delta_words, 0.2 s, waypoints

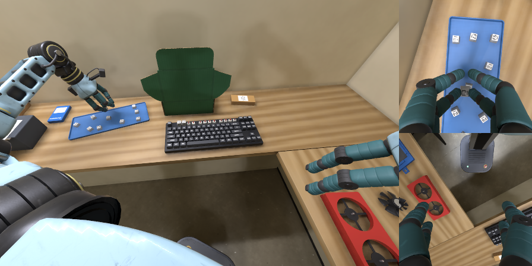R 235 220 70, 0 100 0, -91 0 42, 112, tips 19 -66 131, 19 66 131, -19 66 131, -19 -66 131. L -375 408 488, 28 95 14, 41 1 -91, 4, tips 19 11 130, 19 -9 129, -19 -14 131, -19 12 130. Base. Camera 1475, 0 77 64, 100 0 0

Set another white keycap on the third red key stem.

R right 0 tipaway 0t500500500i500500500m500500500r500500500 L right 37 up 6 near 38 tipnear 1 cw 9 close 1t500500499i500500500m500505498r500496499 B500500500
